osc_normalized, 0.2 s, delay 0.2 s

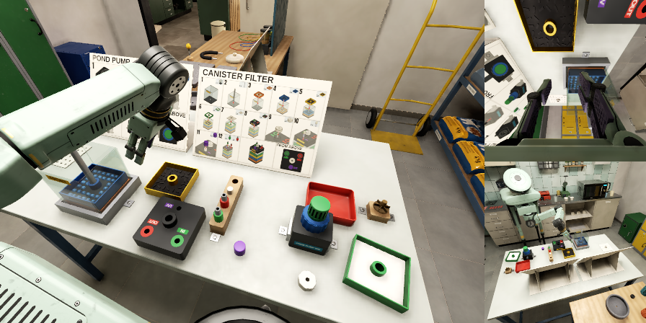R 694 260 170, 14 47 -87, -95 30 0, 48. Base. Head 0 44. Camera 239 0 556, 73 0 -69, 0 -100 0

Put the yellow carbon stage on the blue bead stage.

[0.031, -0.062, -0.206, 0.000, 0.000, 0.000, 0.19, 0.000, 0.000, 0.000, 0.000, 0.000]
